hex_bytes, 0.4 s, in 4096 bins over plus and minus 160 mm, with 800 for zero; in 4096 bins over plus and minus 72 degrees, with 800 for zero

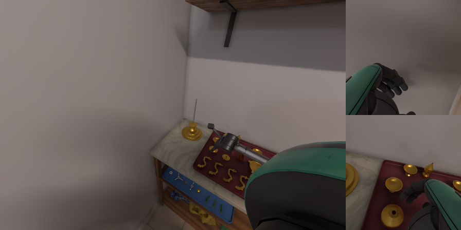R 258 531 453, -23 94 27, 77 0 64, 66, tips 15 7 124, 24 87 125, 6 88 125, -10 40 66, -21 39 59. L -324 617 34, -2 100 -5, 42 -3 -91, 39, tips 15 -20 124, 21 -74 125, 4 -74 126, -12 -75 122, -28 -76 109. Base. Head -28 33. Camera 603, 1 56 83, 100 -1 0

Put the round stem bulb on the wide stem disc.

7737DB8087EF7F88264EF800800800800800800800800800800800800800800800800800800800800800982800800800800800800800800800800800800800800800800800800800800
